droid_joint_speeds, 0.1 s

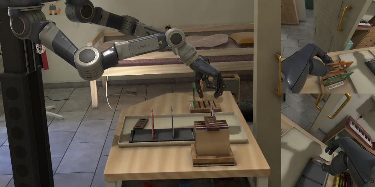R joints 12 67 -52 48 42 -63 9, 711 -100 989, 0 0 -100, 96 28 0, 36, tips 15 22 124, 24 72 125, 6 72 125, -10 40 66, -21 39 60. L joints 60 70 -99 81 78 -22 52, 624 203 975, 20 -70 -69, -96 -28 0, 0, tips 15 -38 125, 24 -52 126, 7 -54 125, -10 -43 56, -22 -42 51. Torso joints 642. Base. Camera 1021 -1679 1446, -32 91 -27, 95 32 -6

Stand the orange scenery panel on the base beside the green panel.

[0.00, 0.00, 0.00, 0.00, 0.00, 0.00, 0.00, 0.63, 0.000, 0.000, 0.000, 0.000, 0.000, 0.000, 0.000, 0.000, 0.000, 0.000, 0.000, 0.000, 0.000, 0.000, 0.000, 0.00, 0.00, 0.00, 0.00, 0.00, 0.00, 0.00, 1.00, 0.000, 0.000, 0.000, 0.000, 0.000, 0.000, 0.000, 0.000, 0.000, 0.000, 0.000, 0.000, 0.000, 0.000, 0.000, 0.000, 0.000, 0.000, 0.00]
